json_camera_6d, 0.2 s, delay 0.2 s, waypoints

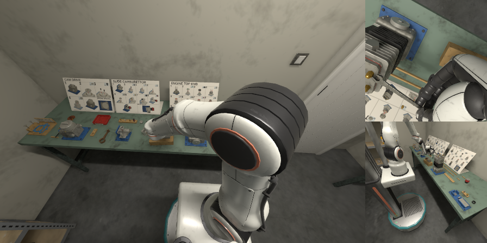R -48 -26 802, 21 -63 75, -8 75 66, 0, tips 21 56 175, 33 75 177, 11 76 177, -15 61 79, -31 60 72. Base. Head 3 49. Camera 1632, 0 -65 -76
{"arm": {"position": [-0.048, -0.026, 0.802], "rotation": [0.974, 0.199, -0.111, -0.079, 0.750, 0.657], "gripper": 0.000, "thumb": [0.021, 0.056, 0.175], "index": [0.033, 0.075, 0.177], "middle": [0.011, 0.076, 0.177], "ring": [-0.015, 0.061, 0.079], "little": [-0.031, 0.060, 0.072]}, "base": [0.000, 0.000, 0.000], "head": [0.054, 0.863]}

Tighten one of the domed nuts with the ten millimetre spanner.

{"arm": {"position": [-0.045, -0.028, 0.803], "rotation": [0.973, 0.200, -0.114, -0.077, 0.752, 0.655], "gripper": 0.000, "thumb": [0.021, 0.082, 0.164], "index": [0.031, 0.065, 0.173], "middle": [0.008, 0.061, 0.170], "ring": [-0.015, 0.062, 0.079], "little": [-0.030, 0.059, 0.073]}, "base": [0.000, 0.000, 0.000], "head": [0.072, 0.865]}
